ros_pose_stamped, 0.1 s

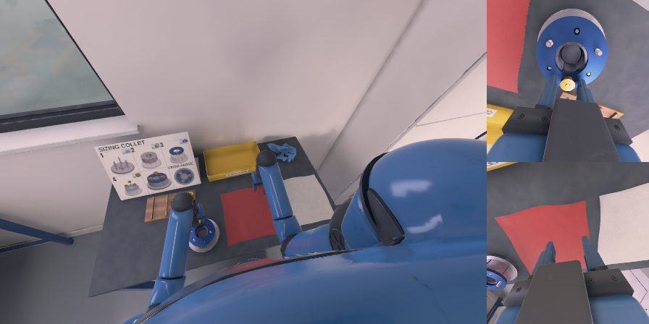R 430 -259 117, 0 1 -100, -15 -99 -1, 54. L 399 71 81, 1 0 -100, -5 100 0, 39. Base. Camera 98 -28 876, 54 -22 -81, -38 -92 0
right_pose: {position: {x: 0.4301, y: -0.2594, z: 0.1169}, orientation: {x: -0.997, y: 0.076, z: -0.002, w: 0.003}}
right_gripper: {position: 0.0538}
left_pose: {position: {x: 0.3990, y: 0.0705, z: 0.0814}, orientation: {x: -0.027, y: 1.000, z: -0.001, w: 0.007}}
left_gripper: {position: 0.0395}
base: {forward: 0.0000, left: 0.0000, turn_left: 0.000}

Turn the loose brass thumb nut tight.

left_pose: {position: {x: 0.3991, y: 0.0705, z: 0.0821}, orientation: {x: -0.062, y: 0.998, z: -0.001, w: 0.007}}
